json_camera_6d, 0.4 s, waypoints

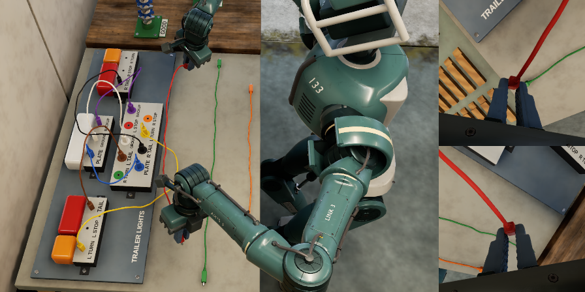R -92 -248 1412, -18 35 92, -63 -76 17, 12. L -91 217 1132, -16 69 71, 80 -32 50, 12. Base. Camera 1214, 0 -57 -83
{"right": {"position": [-0.092, -0.248, 1.412], "rotation": [-0.758, 0.544, -0.359, -0.626, -0.762, 0.166], "gripper": 0.012}, "left": {"position": [-0.091, 0.217, 1.132], "rotation": [-0.571, -0.650, 0.501, 0.805, -0.324, 0.498], "gripper": 0.012}, "base": [0.000, 0.000, 0.000]}

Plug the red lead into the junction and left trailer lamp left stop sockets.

{"right": {"position": [-0.138, -0.182, 1.361], "rotation": [-0.846, 0.130, -0.517, -0.354, -0.862, 0.363], "gripper": 0.000}, "left": {"position": [-0.182, 0.196, 1.137], "rotation": [-0.691, -0.715, 0.107, 0.639, -0.535, 0.552], "gripper": 0.000}, "base": [0.000, 0.000, 0.000]}
